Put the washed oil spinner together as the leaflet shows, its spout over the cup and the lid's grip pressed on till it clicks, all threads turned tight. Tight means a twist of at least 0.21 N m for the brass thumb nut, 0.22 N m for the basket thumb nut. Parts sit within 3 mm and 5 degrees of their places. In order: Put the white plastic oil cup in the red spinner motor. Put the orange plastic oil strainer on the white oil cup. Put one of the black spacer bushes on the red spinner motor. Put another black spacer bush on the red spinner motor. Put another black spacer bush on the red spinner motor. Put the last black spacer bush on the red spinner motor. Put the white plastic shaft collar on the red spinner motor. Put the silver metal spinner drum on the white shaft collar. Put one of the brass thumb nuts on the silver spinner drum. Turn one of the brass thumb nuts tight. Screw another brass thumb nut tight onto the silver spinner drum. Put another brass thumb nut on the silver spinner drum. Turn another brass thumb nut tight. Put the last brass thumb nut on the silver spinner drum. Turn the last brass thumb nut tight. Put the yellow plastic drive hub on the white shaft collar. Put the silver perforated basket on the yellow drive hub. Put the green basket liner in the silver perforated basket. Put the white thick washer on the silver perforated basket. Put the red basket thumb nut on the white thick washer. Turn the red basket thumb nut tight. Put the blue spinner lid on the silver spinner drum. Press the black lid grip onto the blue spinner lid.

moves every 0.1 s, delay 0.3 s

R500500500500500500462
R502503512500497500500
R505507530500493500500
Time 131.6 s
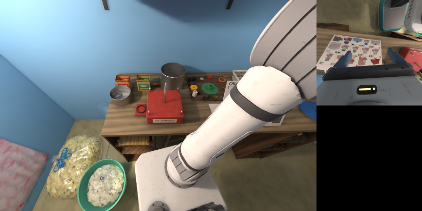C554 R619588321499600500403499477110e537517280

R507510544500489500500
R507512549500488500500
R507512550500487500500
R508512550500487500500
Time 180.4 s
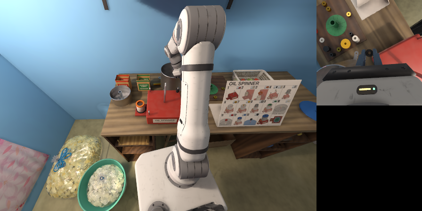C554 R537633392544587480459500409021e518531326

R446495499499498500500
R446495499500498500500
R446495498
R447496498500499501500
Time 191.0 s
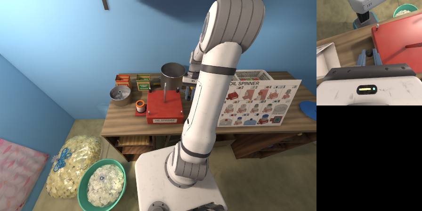C554 R539637359491588453401499517020e531527318

R489496487500495501500
R496498496
hold
hold
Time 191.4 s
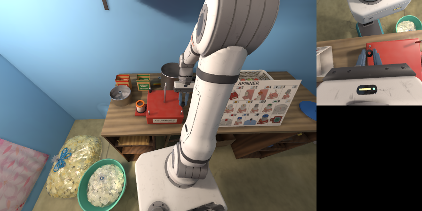C554 R529633347499588452400499501020e524521306

hold
hold
hold
R500502493
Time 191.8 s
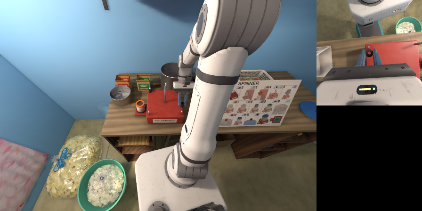C554 R528633347499588452400499501020e524521305

R500504487
R501504486
R501504490
R500505495
R500507498
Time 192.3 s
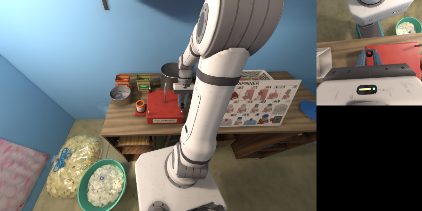C554 R528634344499588452400499501020e524520303

R500509499
R500511500
R500515500
R500519500
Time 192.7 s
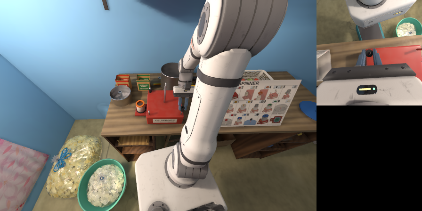C554 R528636341499588452400499501020e524520303

R500520500
R500519500
R500512501
hold
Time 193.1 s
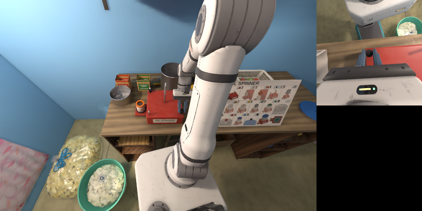C554 R528643341499588452400499501020e524522308

hold
R500503501500500500512
hold
R500502500
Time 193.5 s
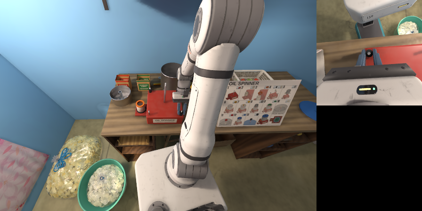C554 R528647341499587451400499501020e524523312

hold
R500488500
R500469501
R505462509501505500500
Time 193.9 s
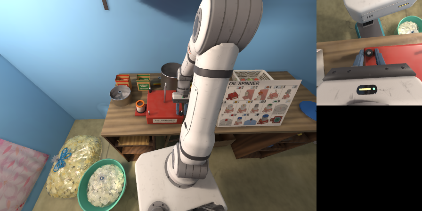C554 R528648341499587451400499501032e524524312

R514473524500512500500
R522489540499517500500
R525502548499519500500
R525508547500520499500
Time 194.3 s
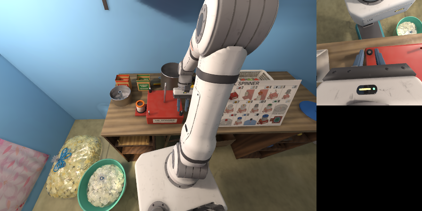C554 R529638343498588452400499503032e525521306

R525510547500520499500
R524511549501519500500
R522511550501519500500
R521511550501519500500
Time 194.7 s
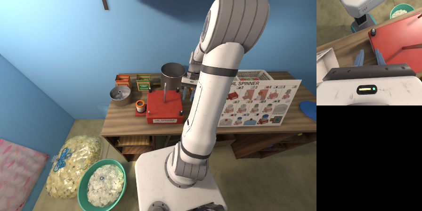C554 R539636361485587454405500530032e532527318

R520511550500519500500
R518511552500519499500
R516511553501520499500
R514510553501520500500
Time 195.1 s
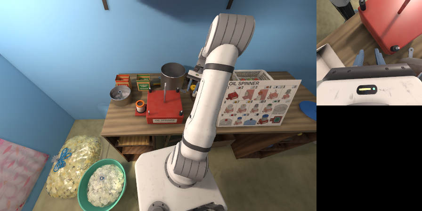C554 R549641383473588460417499556032e541538332

R512510554501519500500
R510511555501519500500
R507511556500520500500
R507511556500520500500
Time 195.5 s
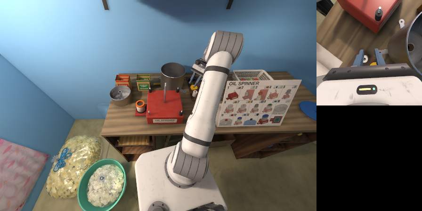C554 R557645405463588469437500577032e549552345

R506513556501519500500
R505517548501517500500
R503521535501514500500
R501517521501509500500
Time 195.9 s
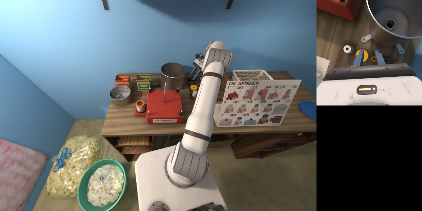C554 R561650429456588481461501592032e554573357

R500508509
hold
hold
hold
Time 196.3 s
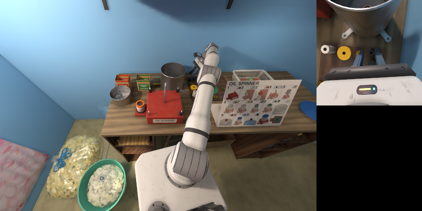C554 R563657444453588490480500598032e557595364

hold
R499514501500501500506
R499528501
R499531500
